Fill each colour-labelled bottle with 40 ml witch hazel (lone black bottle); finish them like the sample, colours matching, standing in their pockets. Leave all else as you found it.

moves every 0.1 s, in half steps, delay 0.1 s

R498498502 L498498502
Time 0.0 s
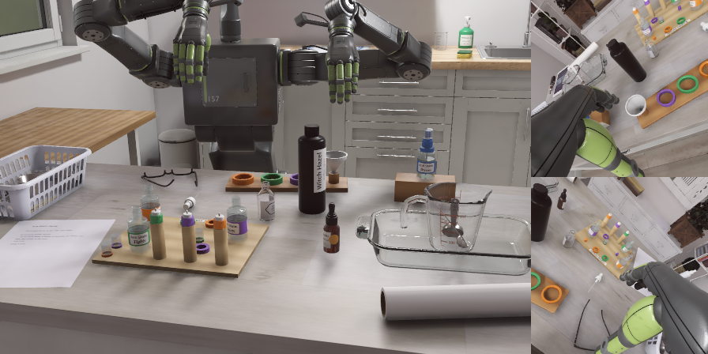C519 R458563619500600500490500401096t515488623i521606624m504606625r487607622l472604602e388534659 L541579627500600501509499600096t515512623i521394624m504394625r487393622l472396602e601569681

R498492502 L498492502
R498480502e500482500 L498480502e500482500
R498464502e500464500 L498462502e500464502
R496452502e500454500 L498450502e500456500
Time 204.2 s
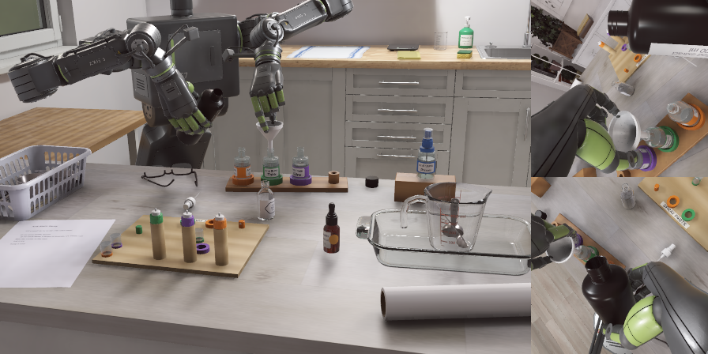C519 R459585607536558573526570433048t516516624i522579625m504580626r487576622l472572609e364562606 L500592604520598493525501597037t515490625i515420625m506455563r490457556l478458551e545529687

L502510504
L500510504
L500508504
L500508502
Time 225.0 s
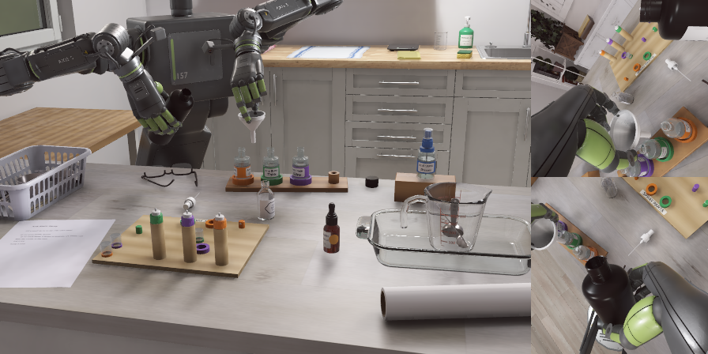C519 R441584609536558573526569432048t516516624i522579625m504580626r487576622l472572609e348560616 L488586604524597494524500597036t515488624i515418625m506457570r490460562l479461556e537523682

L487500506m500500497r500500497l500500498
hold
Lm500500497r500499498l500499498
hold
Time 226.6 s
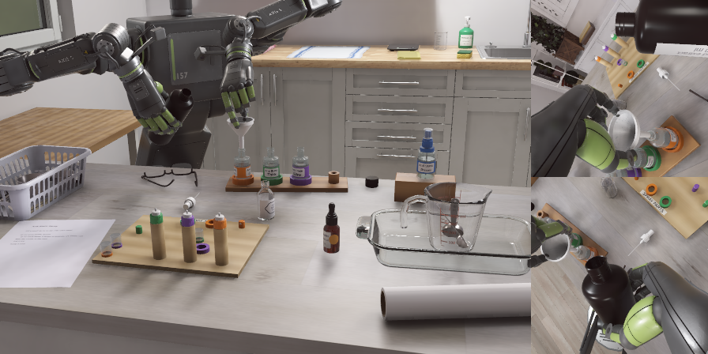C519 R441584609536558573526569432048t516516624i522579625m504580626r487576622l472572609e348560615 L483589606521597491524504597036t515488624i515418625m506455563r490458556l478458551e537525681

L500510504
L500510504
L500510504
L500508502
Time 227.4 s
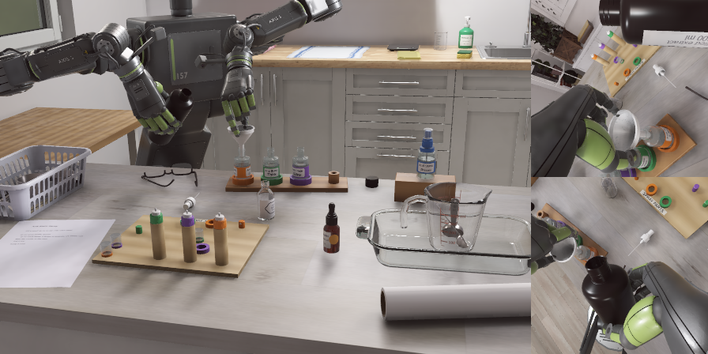C519 R441584609536558573526569432048t516516624i522579625m504580626r487576622l472572609e348560615 L483594606521597491524504597036t514488624i515418625m506455563r490458556l478458551e537528679

L500508502
L500504504
L500502504
hold
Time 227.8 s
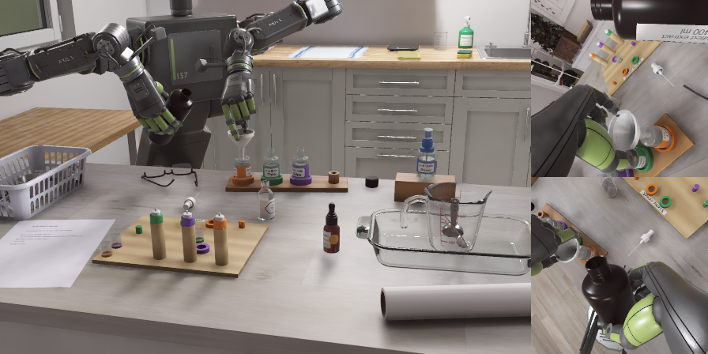C519 R441584609536558573526569432048t516516624i522579625m504580626r487576622l472572609e348560615 L483597606521597491524504597036t514488624i515418625m506455563r490458556l478458551e537529679

hold
L502498502t501489499i501511499
Lt500497500i500503500
L502498502498498500500t500501500i500499500
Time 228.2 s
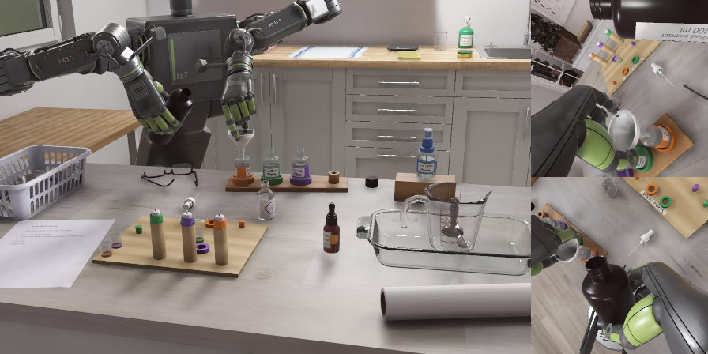C519 R441584609536558573526569432048t516516624i522579625m504580626r487576622l472572609e348560615 L483597606521597491524504597036t514488624i515418625m506455563r490458556l478458551e537529679

L500496502t500503500i500497500
L500488504t500505500i500495500m500500501r500500501e494488501
L503476506500500500500t500512500i500488500m500501505r500502503l500500503
R505498505502500502500 L509464511500500502500t501510500i500491500m500500506r500502506l500501503
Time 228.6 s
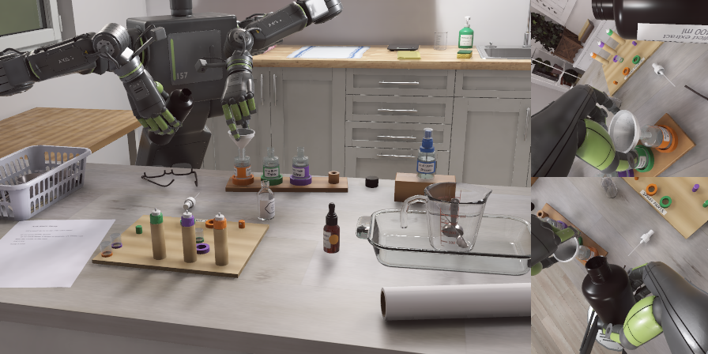C519 R442584609536558573526569432048t516516624i522579625m504580626r487576622l472572609e348560615 L484596606521597490523505597041t514491624i515415625m506455563r490458556l478458551e537528679

R513500508505500505500 L523460521499500504500t501506500i500495500m500500506r500501504l501502506
R524502515511500511500 L547466537495502511500t501501500m500500506r500500503l500501503
R535504520516500514500 L569478552494502515500i500501500m500501505r500500502l500500503
R541506523518500518500 L580496561494502517500r500500502l500500502e576520591
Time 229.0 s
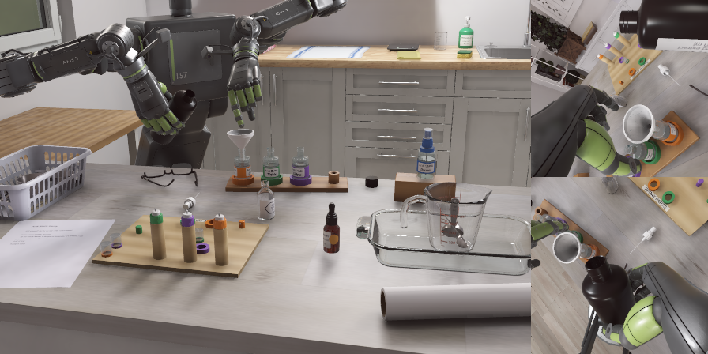C519 R443585609535557575524572434048t516516624i522579625m504580626r487576622l472572609e352560613 L487589608519598489524506597055t515500624i515406625m506455570r490460561l479460556e544525687

R543508525521500520500 L578510561494504517500r500500502
R543510525521500520500 L563528551496504515500r500500502
R543510525521500520500 L547542541496502515500r500500502l500500501
R543510523522500517500 L538546532496502515500r500500502
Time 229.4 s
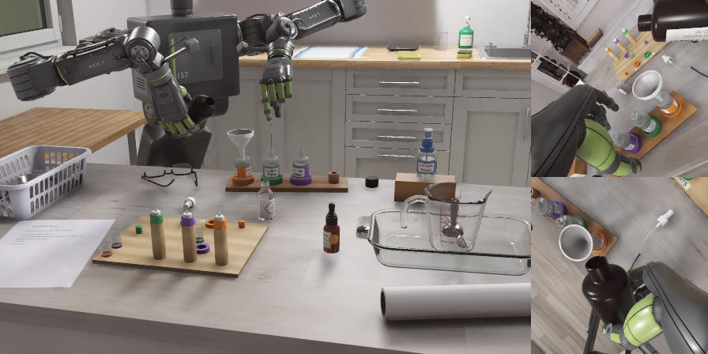C519 R453587615527548584512584448048t516516624i522579625m504580626r487576622l472572609e365562606 L504591621505599484525515596054t515500624i515407625m506456574r490460564l478460558e559532707

R543510523522500517500 L534546528496502513500l500501501
R539508523520500518500 L525536521495502509500l501501501
R533506522516500516500 L516524514497500506500
R524504515511500511500 L505510507
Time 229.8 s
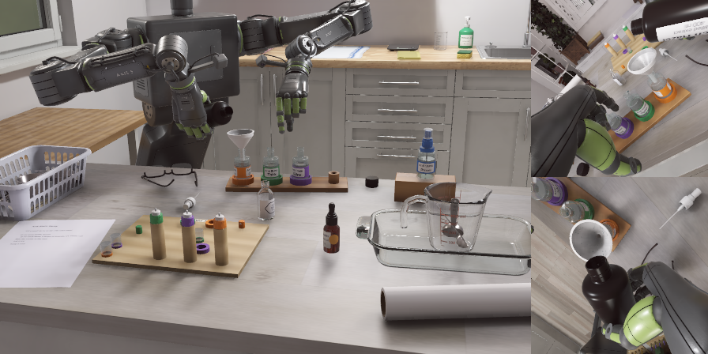C519 R462589620521537591501593462048t516516624i522579625m504580626r487576622l472572609e379564602 L511601627496598480524520595054t515500624i515407625m506456574r490460566l478461559e565542718

R513502510507500505500
hold
R498498502
R498496500500500500500
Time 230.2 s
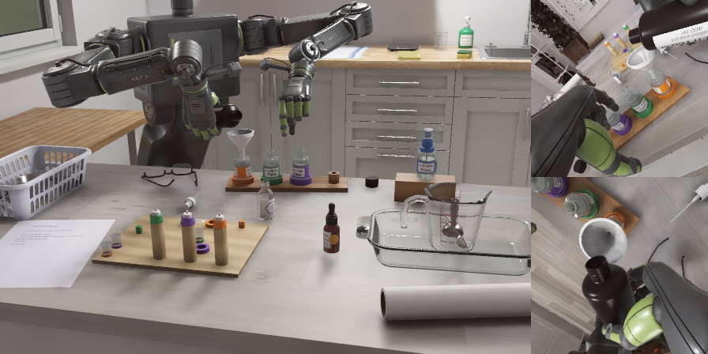C519 R466590622519533593495595468048t516516624i522579625m504580626r487576622l472572609e384564601 L512602628494598480524521595054t515500624i515407625m506456574r490460566l479461560e566544719

hold
L500498502
hold
hold
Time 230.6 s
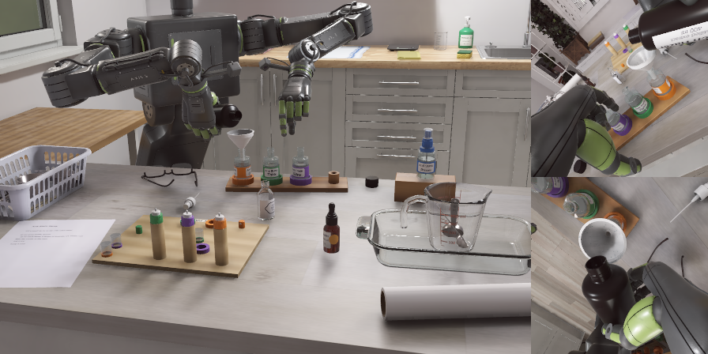C519 R466590622519533593495595468048t516516624i522579625m504580626r487576622l472572609e384564601 L511602628494598480524521595054t515500624i515407625m506456574r490460566l479461560e566544719

L498498500
hold
hold
hold
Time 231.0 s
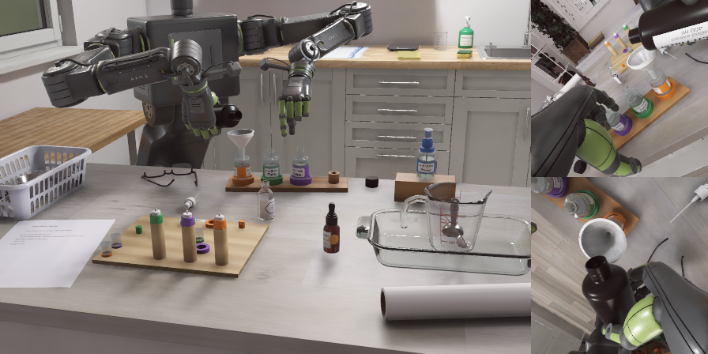C519 R466590622519533593495595468048t516516624i522579625m504580626r487576622l472572609e384564601 L511602628494598480524521595054t515500624i515407625m506456574r490460566l479461560e565544719

hold
R498496502507500505500
R498492502513500510500
R498492502513500510500
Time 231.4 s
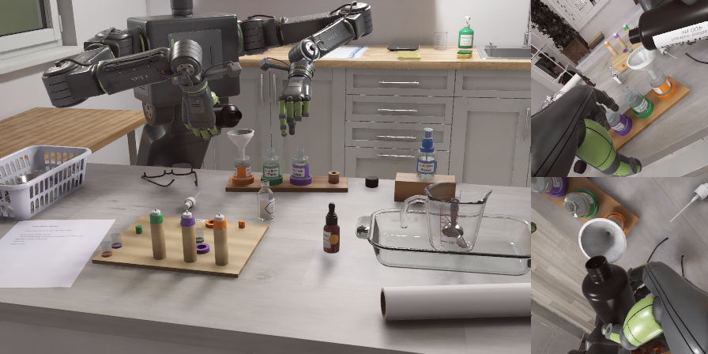C519 R466590622519531593494595469048t516516624i522579625m504580626r487576622l472572609e385564601 L511602628494598480524521595054t515500624i515407625m506456574r490460566l479461560e566544719

R500492500509500509500
R500492500507500507500
R498492502505500505500
R498494502504500503500
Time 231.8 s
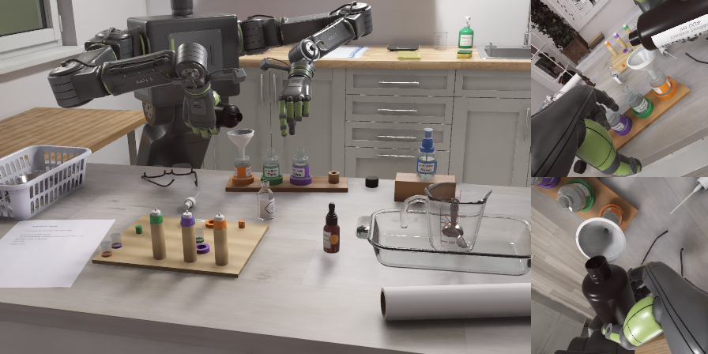C519 R466588622517525595488597477048t516516624i522579626m504580626r487576622l472572609e388564601 L512602627494598480524521595054t515500624i515407625m506456574r490460566l479461560e565544719

hold
R498496502502500502500
R498494502502500502500
R500494500502500502500
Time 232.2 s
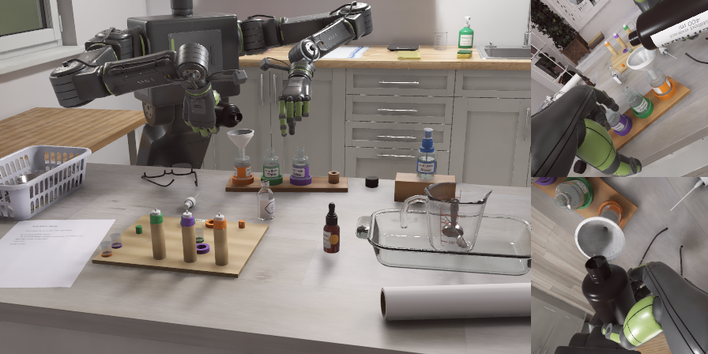C519 R466588622516523596486597480048t516516624i522579626m504580626r487576622l472572609e389564601 L511602628494598480524521595054t515500624i515407625m506456574r490460566l479461560e565544719

R500496502502500504500
R498496502
R498496502502500502500
hold
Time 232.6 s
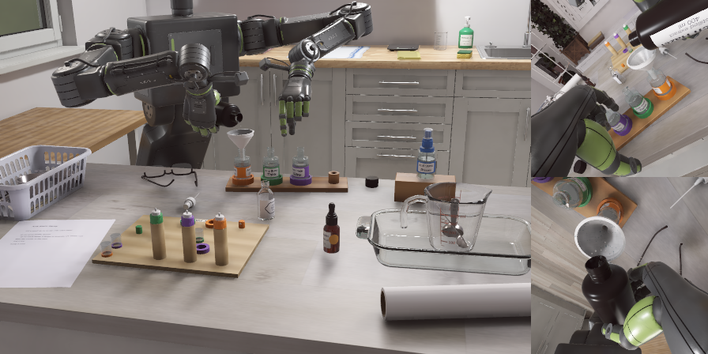C519 R466587622516521596484597481048t516516624i522579626m504580626r487576622l472572609e390564601 L512602628494598480524521595054t515500624i515407625m506456574r490460566l479461560e565544719

hold
hold
R498496502502500500500
hold
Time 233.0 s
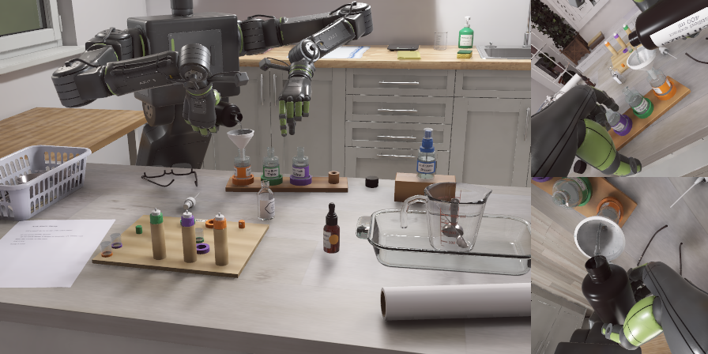C519 R466587622516521597483597482048t516516624i522579626m504580626r487576622l472572609e390564601 L511602628494598480524521595054t515500624i515407625m506456574r490460566l479461560e565544719

hold
R500496500500500502500
hold
hold
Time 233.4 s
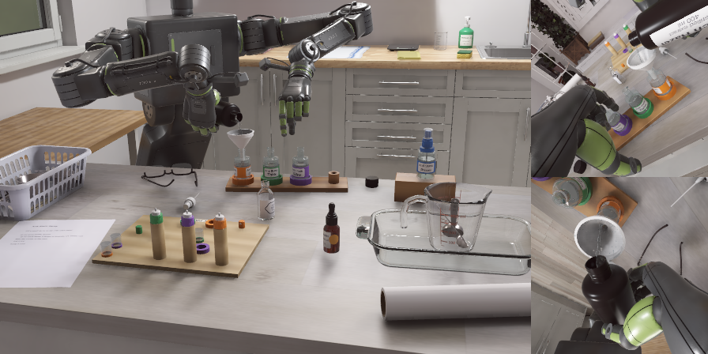C519 R466587622516520597483597483048t516516624i522579626m504580626r487576622l472572609e390564601 L511602628494598480524521595054t515500624i515407625m506456574r490460566l479461560e565544719

hold
hold
hold
hold
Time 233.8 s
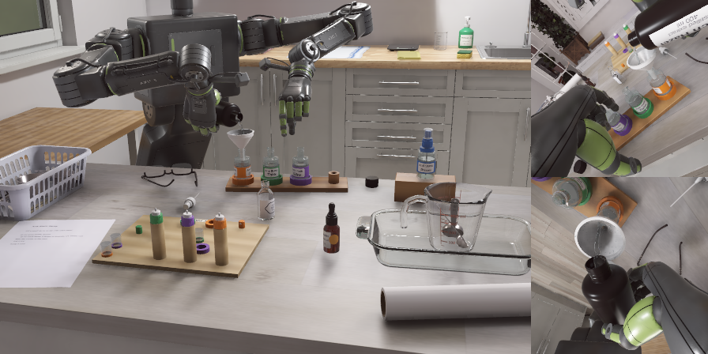C519 R466586622516520597483597483048t516516624i522579626m504580626r487576622l472572609e391564601 L512602628494598480524521595054t515500624i515407625m506456574r490460566l479461560e565544719

hold
hold
hold
hold
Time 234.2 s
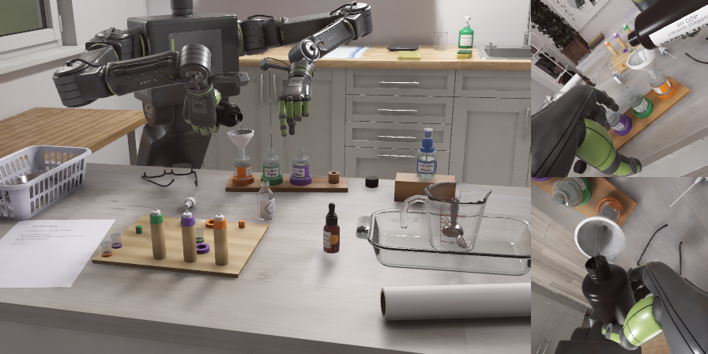C519 R466586622516520597483597483048t516516624i522579626m504580626r487576622l472572609e391564601 L512602628494598480524521595054t515500624i515407625m506456574r490460566l479461560e565544719

hold
hold
hold
hold
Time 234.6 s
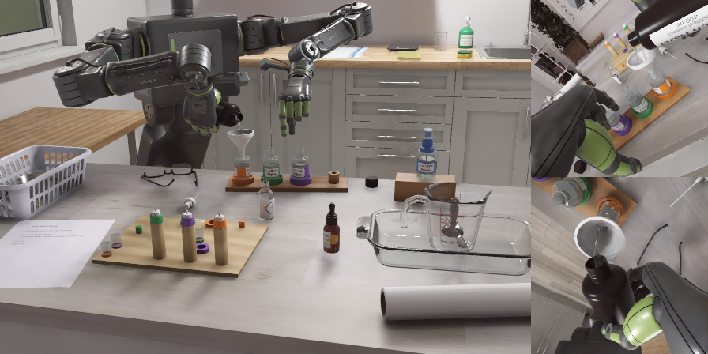C519 R466586622516520597483597483048t516516624i522579626m504580626r487576622l472572609e391564601 L512602628494598480524521595054t515500624i515407625m506456574r490460566l479461560e565544719

R498496502502500502500
hold
hold
hold
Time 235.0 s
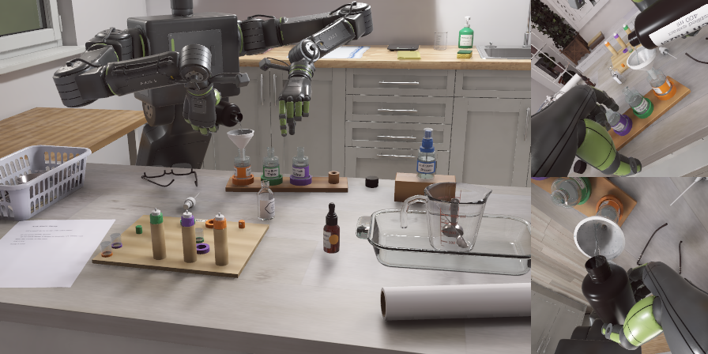C519 R466586622515519597482597484048t516516624i522579626m504580626r487576622l472572609e391564601 L511602628494598480524521595054t515500624i515407625m506456574r490460566l479461560e565544719

hold
hold
hold
hold
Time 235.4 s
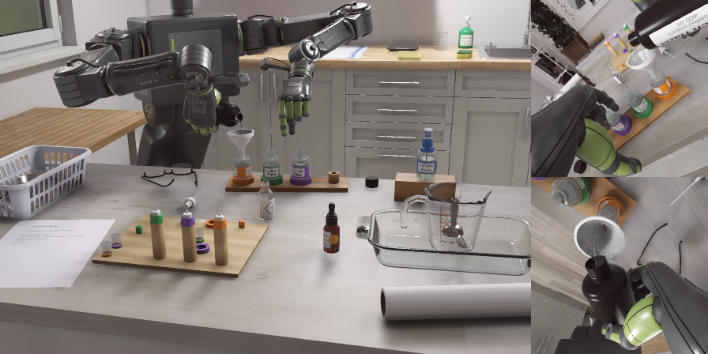C519 R466586622515519597482597484048t517516624i522579626m504580626r487576622l472572609e391564601 L511602628494598480524521595054t515500624i515407625m506456574r490460566l479461560e565544719

hold
hold
hold
hold
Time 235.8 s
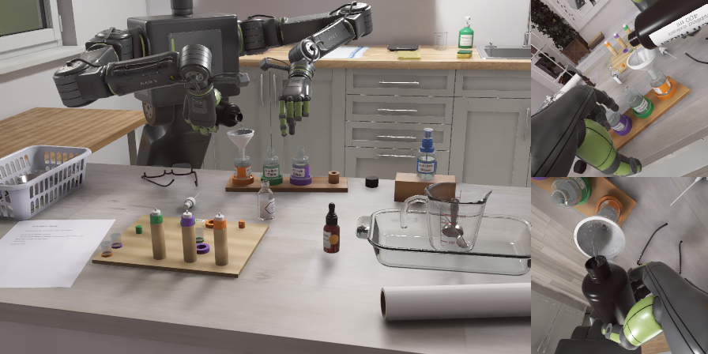C519 R466586622515519597482597484048t517516624i522579626m504580626r487576622l472572609e391564601 L512602628494598480524521595054t515500624i515407625m506456574r490460566l479461560e565544719

hold
hold
hold
hold
